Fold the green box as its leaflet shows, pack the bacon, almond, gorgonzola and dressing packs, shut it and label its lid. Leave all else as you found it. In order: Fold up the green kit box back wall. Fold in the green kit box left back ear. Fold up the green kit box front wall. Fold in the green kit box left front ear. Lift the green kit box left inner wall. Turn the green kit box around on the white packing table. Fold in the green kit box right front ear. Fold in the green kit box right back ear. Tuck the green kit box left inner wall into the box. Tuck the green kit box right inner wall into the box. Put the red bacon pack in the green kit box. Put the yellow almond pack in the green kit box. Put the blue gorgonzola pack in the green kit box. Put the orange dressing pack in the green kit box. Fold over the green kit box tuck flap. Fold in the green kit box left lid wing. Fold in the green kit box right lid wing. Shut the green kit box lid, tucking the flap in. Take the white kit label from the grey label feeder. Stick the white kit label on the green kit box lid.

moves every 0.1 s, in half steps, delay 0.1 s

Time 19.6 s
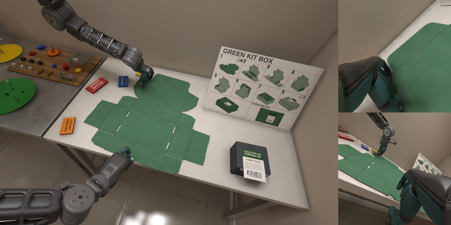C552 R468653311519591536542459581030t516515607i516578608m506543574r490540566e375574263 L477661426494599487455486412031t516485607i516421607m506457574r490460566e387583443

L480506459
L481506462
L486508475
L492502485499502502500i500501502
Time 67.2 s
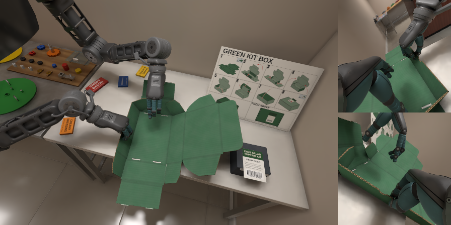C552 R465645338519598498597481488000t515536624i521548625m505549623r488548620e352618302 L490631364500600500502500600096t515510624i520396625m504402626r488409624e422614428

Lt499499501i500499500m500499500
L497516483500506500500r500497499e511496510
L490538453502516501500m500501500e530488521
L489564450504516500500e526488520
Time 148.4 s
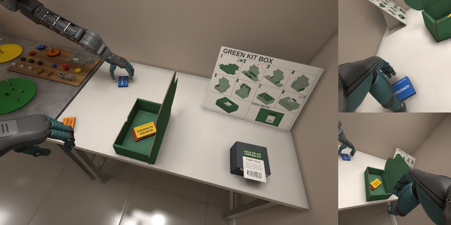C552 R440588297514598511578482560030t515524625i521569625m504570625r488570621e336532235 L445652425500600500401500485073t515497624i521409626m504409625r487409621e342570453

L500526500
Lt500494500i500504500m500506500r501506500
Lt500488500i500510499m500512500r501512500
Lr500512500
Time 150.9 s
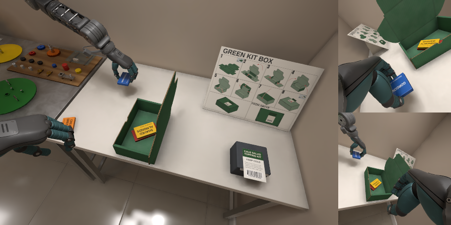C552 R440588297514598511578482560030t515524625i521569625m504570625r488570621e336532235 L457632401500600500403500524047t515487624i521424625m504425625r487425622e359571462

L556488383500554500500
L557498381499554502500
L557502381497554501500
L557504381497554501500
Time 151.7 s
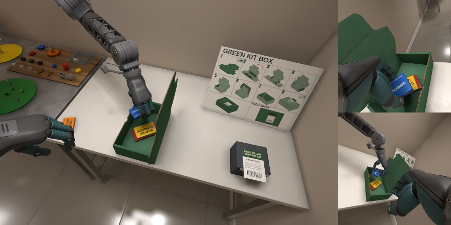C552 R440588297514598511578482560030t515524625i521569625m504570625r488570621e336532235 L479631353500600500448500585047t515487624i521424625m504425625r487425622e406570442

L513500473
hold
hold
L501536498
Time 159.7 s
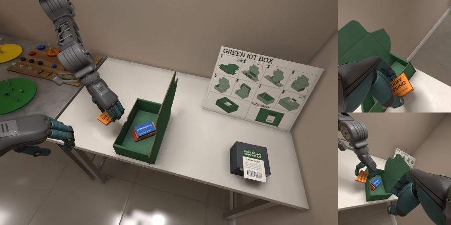C552 R440588297514598511578482560030t515524625i521569625m504570625r488570621e336532235 L453630348500600501421500562045t514486624i521426626m504426625r487426622e392575443

L628506495499556502500
L620504497499554502500
L577502498498534499500
L530502499
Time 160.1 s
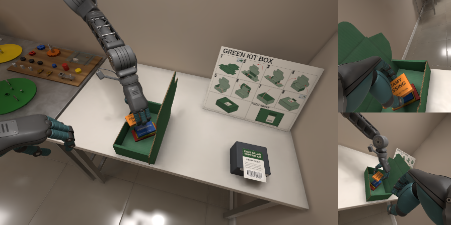C552 R440588297514598511578482560030t515524625i521569625m504570625r488570621e336532235 L479631347500600501451499587045t514486624i521426626m504426625r487426622e417564440

hold
hold
L500532500
L498562499
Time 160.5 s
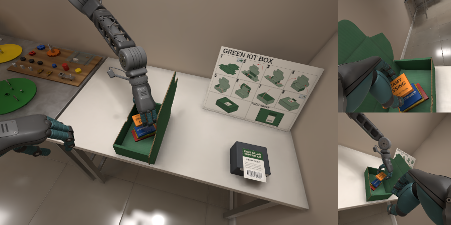C552 R440588297514598511578482560030t515524625i521569625m504570625r488570621e336532235 L482631347500600500456500590045t514486624i521426626m504426625r487426622e420562438

L494570499
L498554499
L500542500
L500534500
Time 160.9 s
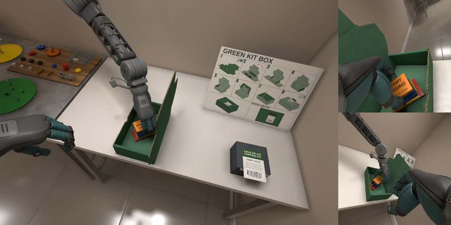C552 R440588297514598511578482560030t515524625i521569625m504570625r488570621e336532235 L482643346500600500456500590045t514486624i521426626m504426625r487426622e419563433

L501520498
Lt500490499i500505499m500503499
Lt500497500i500502500m500501500r500501500
Lt500501500i500499500m500499500r500499500
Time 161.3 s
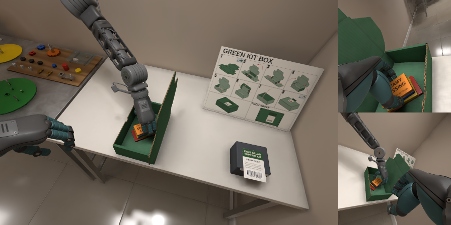C552 R440588297514598511578482560030t515524625i521569625m504570625r488570621e336532235 L482647346500600500456500590045t514487624i521426626m504426625r487426622e419564430

Lt500503500i500497500m500496500r500496500
Lt500505500i500495500m500494500r500494500
Lt500507500i500489500m500490500r500489500
Lt501503500i500491500
Lt501500500i500495500
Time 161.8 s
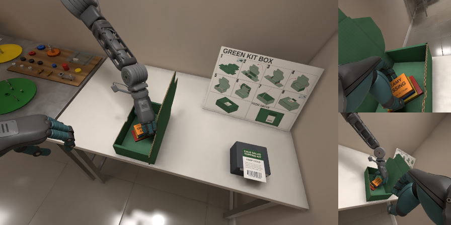C552 R440588297514598511578482560030t515524625i521569625m504570625r488570621e336532235 L482647346500600500456500590057t514492625i521420626m504420625r487420622e419564430

Lt501498500
hold
Lt500499500
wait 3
Le485512490
Le471520481
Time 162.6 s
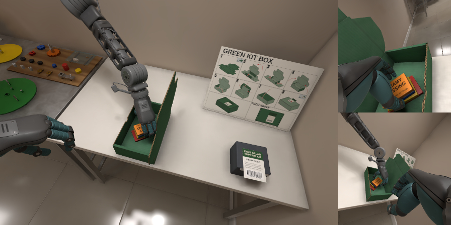C552 R440588297514598511578482560030t515524625i521569625m504570625r488570621e336532235 L482647346500600500456500590062t515492624i521415626m504415625r487414622e419564430

Le467522477
Le469518478
Le471516477
Le474514476
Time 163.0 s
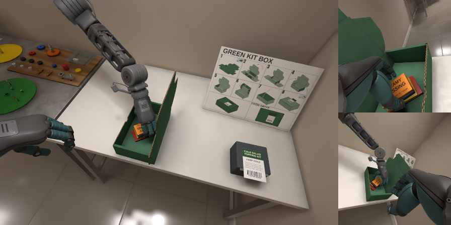C552 R440588297514598511578482560030t515524625i521569625m504570625r488570621e336532235 L482647346500600500456500590062t515492624i521415626m504415625r487414622e413567426

hold
L499500502
hold
hold
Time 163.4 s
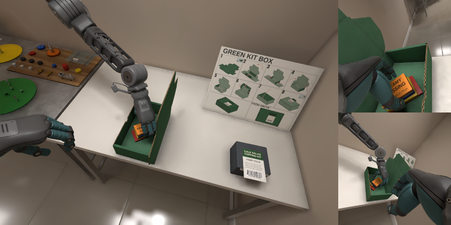C552 R440588297514598511578482560030t515524625i521569625m504570625r488570621e336532235 L482647346500600500456500590062t515492624i521415626m504415625r487414622e409569423

hold
R517468511500506500500 L500458500
R533434523500512500500 L502414505498498499500t500495500i500504500m500505500r500505500e503500548
R546416529500516500500 L496394530494492495500e493504586
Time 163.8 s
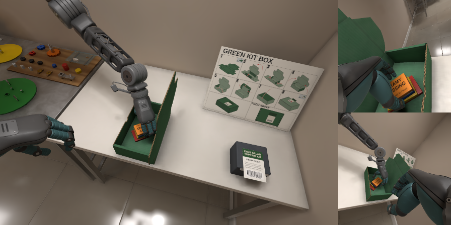C552 R441586297514598511579483559030t515524625i521569625m504569625r488570621e337533235 L482645346500600500456500590061t515492624i521415626m504415625r487414622e409570425

R545418531500518500500 L486402555487486489500m500505500e466510604
R541418529500518500500 L471414577480478486500m500501500r500502500
R541418529500516500500 L469418589473474482500t500494500i500503500m500502500
R544418529500516500500 L470420597471472481500t500499500i500501500m500501500
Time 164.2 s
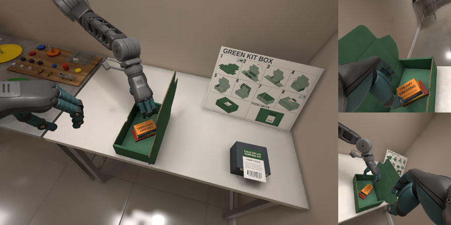C552 R450569303515598509585483549030t515524625i521569625m504569625r488570621e347539238 L480624356508599492448511585052t515487624i521419626m504420625r487419622e402571444

R543418530500516500500 L471420599474472480500t500495499i500504499m500503499
R542418528500516500500 L470422597474472480500t500502500i500500499m501500500
R539422524500514500500 L471426589474474480500m500499500
R525450517498510499500 L482452558484482487500i500498500
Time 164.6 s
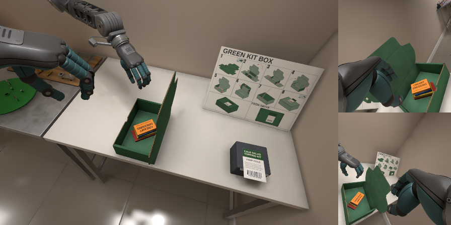C552 R459552309516598507590483539030t515524625i521569625m504569625r488570621e363542244 L474607374524594476436534569046t515483624i521422625m504422625r487420622e381571464

R510482507 L495482524t500501500
hold
hold
hold
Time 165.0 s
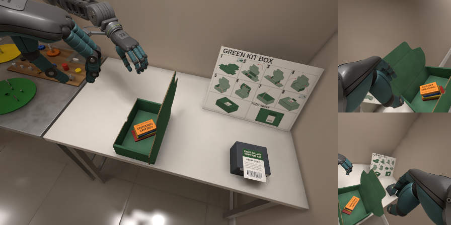C552 R462545311516599506592483535030t515524625i521569625m504569625r488570621e370542246 L472601382531591472433542561050t515486624i521420625m504420625r487420622e372569468

hold
R500502500 L500504500e494506495
R500514500e498512499 L500514500e494516495
R500528500e498528499 L498530499e496530498
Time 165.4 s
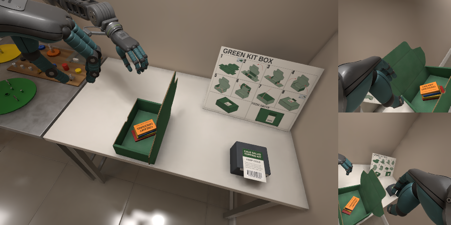C552 R462545311516598506592483535030t515524625i521569625m504569625r488570621e370542246 L472601382531591472433542561050t515486624i521420625m504420625r487420622e372570468

R500544500e496540498 L500544500e499540502
R500554500e494546499 L500554500e500544500
R500550500e496546500 L500548500e500544500
R500546500e498544499 L500546500e498544499
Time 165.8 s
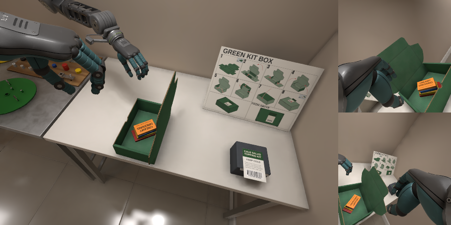C552 R462554311516598506592483535030t515524625i521569625m504569625r488570621e369549246 L472609382531591472433542561050t515486624i521420625m504420625r487420622e372577468

R500542500e498544499 L500542500e500544500
R500544500e498544499 L500546500e499544502
R500542500e500544500 L500542500e499544502
R500542500e500544500 L500542500e500544500
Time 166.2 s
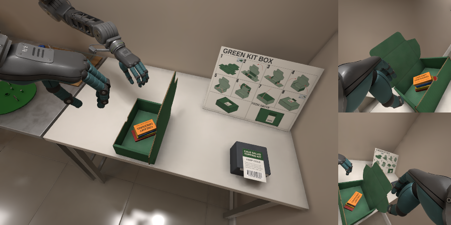C552 R462563311516598506592483535030t515524625i521569625m504569625r488570621e369559246 L472619382531591472433542561050t515486624i521420625m504420625r487420622e372586467

R500540500e500544500 L500540500e500544500
R499542502e498544499 L500542500e499544502
R499536502e503542499 L500538500e499542502
R500524500e504534500 L500526500e499536502
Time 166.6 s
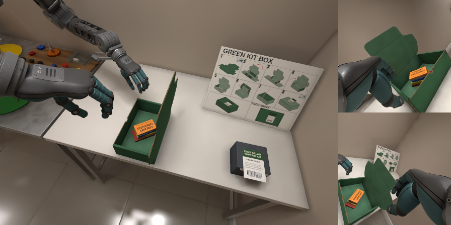C552 R462572311516598506592483535030t515524625i521569625m504569625r488570621e369568246 L472628382531591472433542561050t515486624i521420625m504420625r487420622e372595467

Re503518499
hold
R500500500
hold
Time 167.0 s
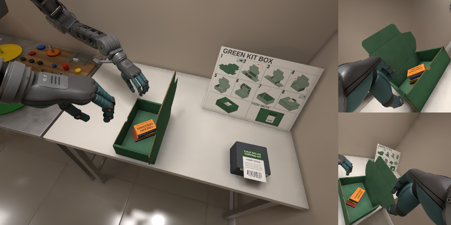C552 R462575311516598506592483535030t515524625i521569625m504569625r488570621e370572246 L472631382531591472433542561050t515486624i521420625m504420625r487420622e372600468

R500502500
L500500500
R508502502502502501500
R524504505504508502500
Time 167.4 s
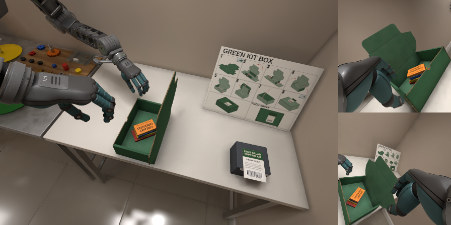C552 R462575311516598506592483535030t515524625i521569625m504569625r488570621e370572246 L472631382531591472433542561050t515486624i521420625m504420625r487420622e372599468

R544506511505516503500
R562508520506524505500e556506535
R575510529505530507500e572502547
R583508539504532506500e584496560
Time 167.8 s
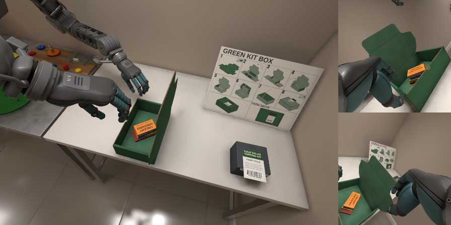C552 R472577314514599508596485522030t515524625i521569625m504569625r488570621e377573251 L472631382531591472433542561050t515486624i521420625m504420625r487420622e372600468

R588504553501534503500e588492571
R586498561497536501500e589484578
R579490566495536497500e585474580
R570484566494534495500e574470580
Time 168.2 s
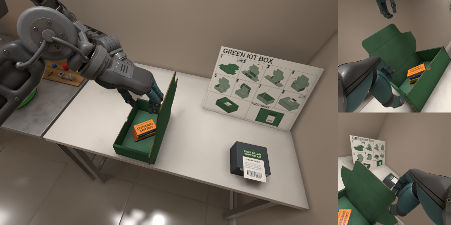C552 R489577325512599505599488498030t515524625i521569625m504569625r488570621e395571265 L472631382531591472433542561050t515486624i521420625m504420625r487420622e372600468

R556480562493530492500e562468573
R543478553494524490500e547472562
R530480539494518490500e533476546
R517488524495512493500e520484528
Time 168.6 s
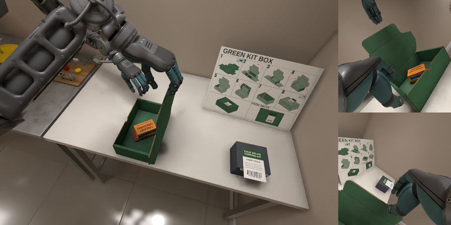C552 R501573337518598498596482479030t515524625i521569625m504569625r488570621e408565280 L472631382531591472433542561050t515486624i521420625m504420625r487420622e372599468

R506496510
R501500503
R500500500
hold
hold
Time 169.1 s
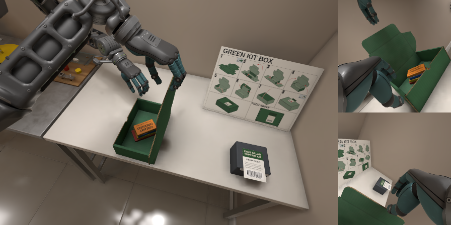C552 R502572339520598495595480476030t515524625i521569625m504569625r488570621e411563284 L472631382531591472433542561050t515486624i521420625m504420625r487420622e372599468

hold
R497524501499500493500t500502499r500496500 L501534498
R495546502497500487500t501509498i500497499m500498499r500495500 L504566497
R493560501t500505500i500496500m500496500r500496500 L501568498
R498556499497498496500m500496500r500495500 L500544500
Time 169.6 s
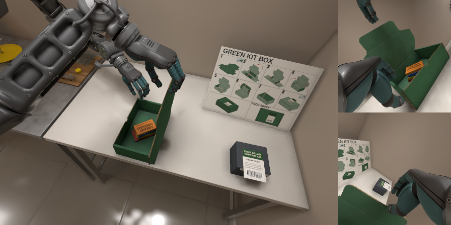C552 R502576339524597494594475476027t515527624i521568625m504569625r488567621e409566283 L472637381531591472433542561050t515486624i521420625m504420625r487420622e372600467

R503554499t500501501i500498501m500496501r500496500 L502520501
R503550499t500503500i500496500m500496500r500495500
R500536500t500504500i500496500m500495500r500495500 Lm500500502
R500518500t500505500i500495500m500495500r500495500
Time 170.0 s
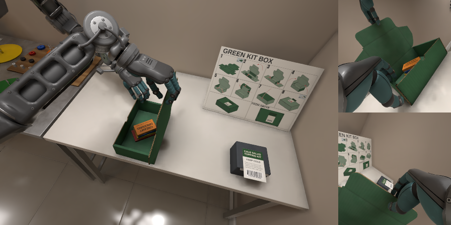C552 R502587339525596493594474477018t515531624i521564625m504564625r488561621e406571282 L473642381533590471433543561050t515486624i521420625m504421624r487420622e372600467

Rt500504500i500496500m500495500r500495500
Rt500504500i500495500m500495500r500495500 Lm499500502
R500500500t500505500i500495500m500495500r500495500
Ri500495500m500495500r500496500
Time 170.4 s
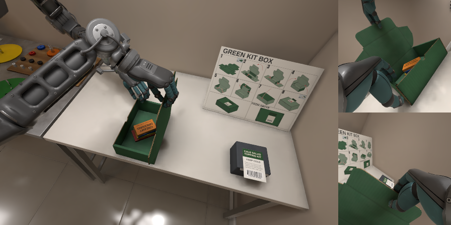C552 R502590339526596493594474477007t515536624i521558625m504558625r488555622e405572282 L473642381533590471434544561050t515486624i521420625m504421624r487420622e372600467

Rt499500500i500495500m500495500r500500499 Lm499499502
Rt500503499m500499500r500498499 Lm499499503
Rt501515495i500494497m500498498r500497499
Rt503526489i499489494m500495496r500497499
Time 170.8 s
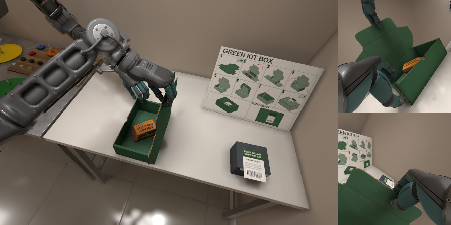C552 R502590339525596493594474477001t515537625i521553626m504553626r488554622e405572282 L472641381533590471434544561050t515486624i521420625m504421625r487420622e372600467

Rt504530486i499486493m500493496r501495498
Ri499485493
Rm501492496 Lm500501501
R498500499500502496500t503527487i497485493
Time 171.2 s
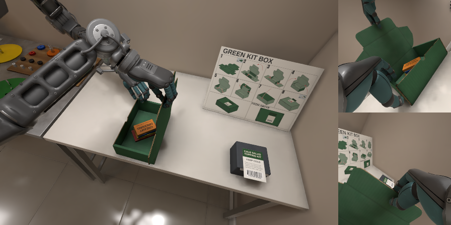C552 R502590339525597493594474477000t515540624i523553625m504553625r488554622e405572282 L473642381533590471434544561051t515486624i521420625m503418627r487420622e372600467

R487502503497502483500 Lm500504500
R474504507492500467500e474520476
R464508509487500453500e464528469 Lm500505500
R462512510486500448500e460532473 Lm500506499
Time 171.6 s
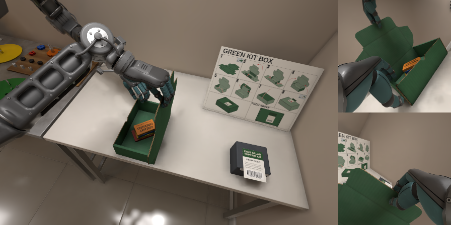C552 R500590339536593491590463477000t515540624i522553625m504553625r488554622e402574280 L473642381533590471434544561052t515486624i521420625m504417627r487420622e372600467

R461518512487500446500e458536481 Lm500507499
R461524512487500449500r501493497e460532487
R463530511488498452500 Lm500508499
R466534510488500456500
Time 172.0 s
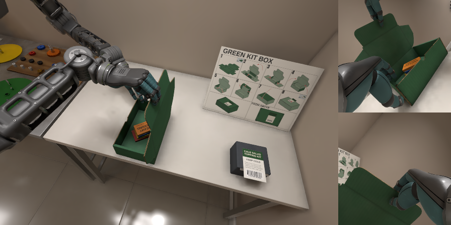C552 R493591341567572483570431482000t515541624i522554625m504554625r488555622e394580275 L473642381533590471434544561051t515486624i521420625m504418626r487420622e372600467

R470540507489500459500 Lm501509499
R474546507489500459500t504525488i498483492m500490495
R481548506491500464500e492516516
R488548505492500471500 Lm500510499
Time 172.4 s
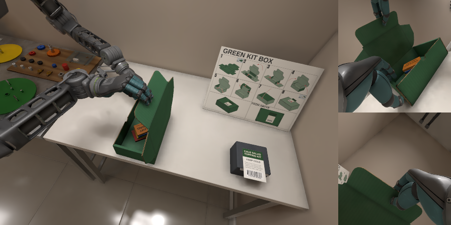C552 R488594342586546479544411489000t515542623i524554625m504555625r488555622e389585276 L473642381533590471434544561051t515486624i521420625m504418626r487420622e372600467

R494542504493500474500i492482491
R496542503493500474500
R500542500493500474500 Lm500510498
R504540497493500474500i500483492 Lm500511498
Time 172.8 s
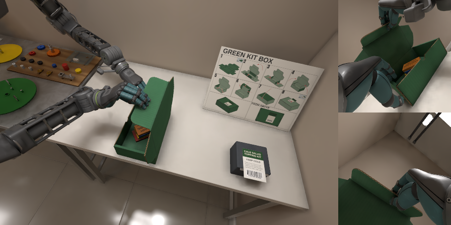C552 R486601343594525477524403494000t515541623i520554625m503554625r488553622e389588280 L473642381533590471434544561051t515486624i521420625m504418626r487420622e372600466

R506536496494500477500
R506532496496502485500t503520492i502487495m501493497r500496498 Lm500511498
R504514497501502503500t501507498i502495499m500497499r500499499 Lm500511498
R501496498505502521500t500499500i501501500m500501500r500501500 Lm500512498
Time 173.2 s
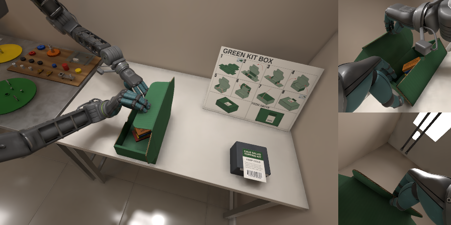C552 R488605343597507476506400499000t515541624i517554625m503555625r488553622e391589287 L473642381533590471434544561051t515486624i521420625m504419625r487420622e372600466

R496482498510500534500t500497500i499502500m500502500r500503500
R494474499512500539500t500500499i500499499m500499499r501500500
R490468502512502539500t500498499i500500499m500501499r500501500e492488462
R485464504510502538500t500491500i500508499m500508499r500508500 Lm500512498
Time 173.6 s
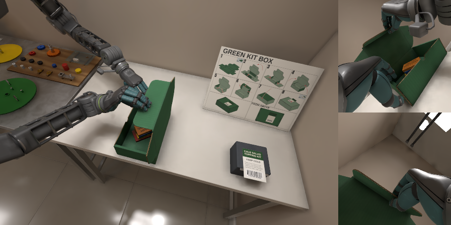C552 R487602343594525477525403494004t515539624i517557625m503557625r488556622e388589281 L473642381533590471434544561051t515486624i521420625m504419625r487420622e372600467

R477458506510502538500t500479501i501524500m500520501r499524500 Lm500513498
R467454508510500538500t500481501i502521500m501515500r500519499
R458454513509500536500i503511500m501511500r500512499
R459458511507500530500t500495500i502501500
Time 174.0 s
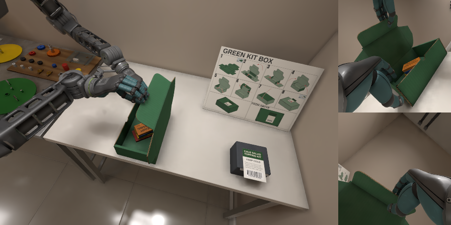C552 R483595344583552479550414487037t515523624i518576625m503573625r487575622e387587275 L473641381533590471434544561050t515486624i521420625m504420625r487420622e372600467

R473474509504500520500 Lm501512498
R489490504
Ri501499500
hold
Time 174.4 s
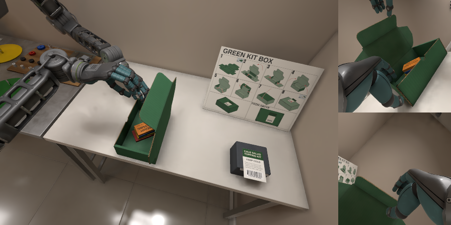C552 R477589345574564481563423485044t515518624i520577625m504576625r487577621e386587274 L473641381533590471434544561050t515486624i521420625m504421625r487420622e372600467

R496502496504500502500t500506500i500496500m500496500r500495500 L495508506499498506500t500495500i500505501m500511499r500505500
R479510467522502509500t500505500i500496500e475498465 L504480518492492512500m500507499
R462518434541502516500t500505500i500496500m500496500e445496435 L517450533483482521500i500505500m500506500r500506500
R460524411550502521500t500502500i500499500m500500501r500497500e423490417 L532438543476474526500t500496500i500506499m500503500r500506500
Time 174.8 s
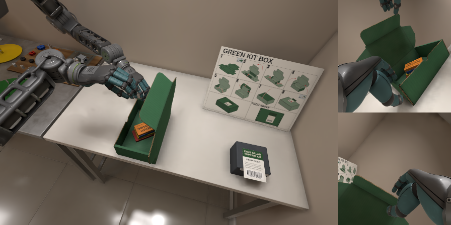C552 R474591341572569488565428477036t515522624i521573625m504573625r487573621e385587272 L474639383530590469429543556041t515482624i521425626m504428625r487424622e372600467

R470526400552502521500t501510498i500495499m500498500e415478411 L538448548470468530500t500496500
R484528389555502521500t500503499i500499500m500499500e416462409 L543458553469466531500t500496500i500503500
R497530380553502520500t501510498i500494499m500496499e418446410 L547460550467466530500t500495499i500502500m500501500
R510534373550502521500t499495501i500501501m500499500e425434418 L557460538467466530500t499500500i500499500m500499500
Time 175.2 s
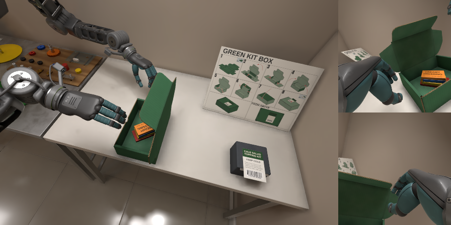C552 R468597321560578515574452453028t515528623i521570625m504571625r487571621e368582254 L482628393519587455411535530033t515477624i521429625m504429625r487429622e372600466

R522536375550502521500 L569462528467466530500t500494499i500503500m500502500
R550544391548502520500 L589466511469466531500t500501500i500500501m500500501
R574552414547502519500 L605468496470466530500
R599558444541502516500 L617468485470466530500i500499500m500499500
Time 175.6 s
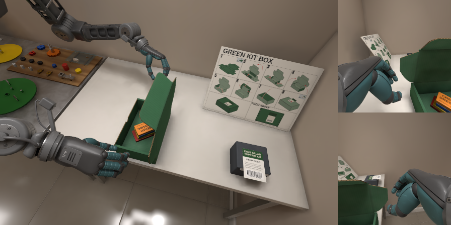C552 R475605299549576542579482441032t515524624i521570625m504570625r487571621e356570241 L497620396513578439401517501029t515475624i521431626m504430625r487429622e380603457

R601554468534502513500e568510525 L612472482471470526500
R566536488520500505500 L572482487483480516500
R524514496 L525494495495492506500
R496506503499500502500
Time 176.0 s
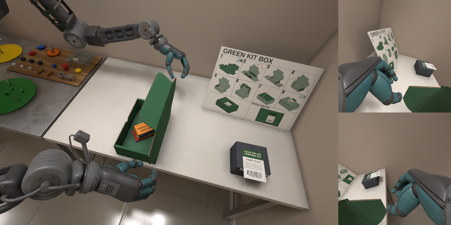C552 R492613293545569557579500439032t515524624i521570626m504570625r487571621e366571244 L516615393513570429402500482032t515476624i521430625m504429625r487429622e399603443

L495504502500500500500
R503500504
R504500506t500505500i500495500m500496500r500496500 L500500496t500496500i500505500m500505500r500506500
R505504530500498500500 L488502474
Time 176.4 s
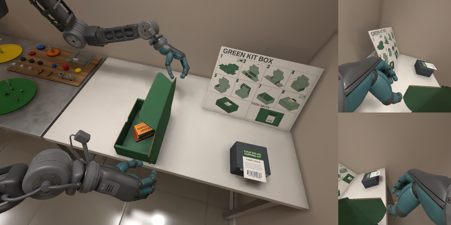C552 R491614293544570557579500439032t515524624i521570626m504570625r487571621e367571244 L515615393513569429402500482032t515477624i521430625m504429625r487429622e399603443

R509504554i500494500m500494500r500496500 L480500450t500491500i500505500m500505500r500506500e493502496
R513502564t500504500i500494500m500495500r500496500 L481500439t500497500i500505500m500505500r500506499e494502495
R513500558i500495500m500495500r500496500 L487500446t500497500i500505500m500505500e496504485
R509500536t500504500m500496500r500496500 L491500464t500498500m500504500e496504482
